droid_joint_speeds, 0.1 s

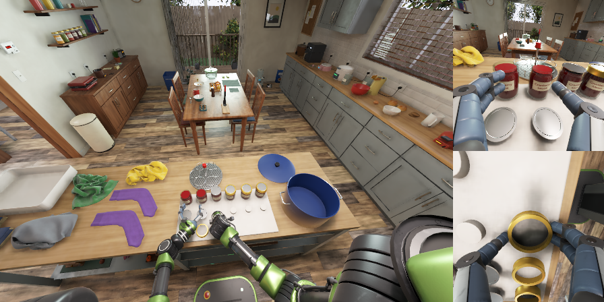R joints -39 -5 89 -27 -51 -135, 414 2 892, 0 0 -100, -99 -10 0, 64, tips 0 -39 145, 12 43 147, -12 42 147. L joints 6 -15 78 103 -55 -25, 515 147 978, 98 -12 -13, -12 -99 0, 76, tips 0 47 145, 12 -46 147, -12 -46 147. Torso joints 826. Base. Camera 113 -9 1834, 70 -8 -71, -11 -99 0

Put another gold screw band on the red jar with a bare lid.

[0.01, -0.04, 0.20, 0.06, -0.14, -0.10, 0.61, 0.000, -0.012, 0.003, 0.000, 0.011, -0.001, 0.000, 0.010, 0.000, 0.00, 0.00, 0.00, 0.00, 0.00, 0.00, 0.39, 0.000, 0.000, 0.000, 0.000, 0.000, 0.000, 0.000, 0.000, 0.000, 0.000, 0.000, 0.000, 0.00]
